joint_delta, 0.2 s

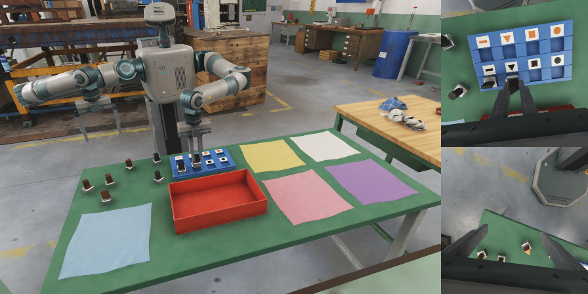R joints 28 84 -11 139 -80 105 -128, 350 -433 158, 0 0 -100, 0 100 0, 128. L joints 89 -1 -89 71 88 -90 58, 640 -111 83, 0 0 -100, 23 97 0, 21. Torso joints 638. Base. Camera 1463 -444 653, -76 41 -51, 49 87 -3

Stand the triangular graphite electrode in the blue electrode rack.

R500500500501500500501500 L495502498504497502500479 B500500500
